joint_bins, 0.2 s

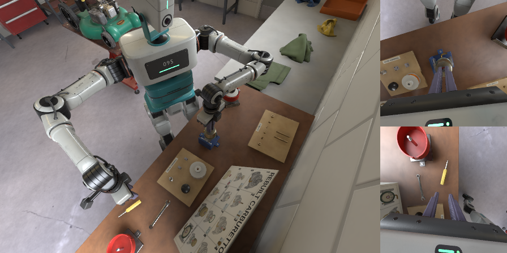R joints 115 46 -121 73 -70 84 -84, 545 -360 141, 0 0 -100, -96 -27 0, 32. L joints 89 26 -81 104 91 -98 -81, 421 72 124, 1 0 -100, -36 93 0, 9. Torso joints 398. Base. Camera 782 -146 864, -49 16 -86, 42 90 -7

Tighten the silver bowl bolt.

128 128 128 128 128 128 128 63 126 128 130 128 127 127 63 0 128 128 128 128
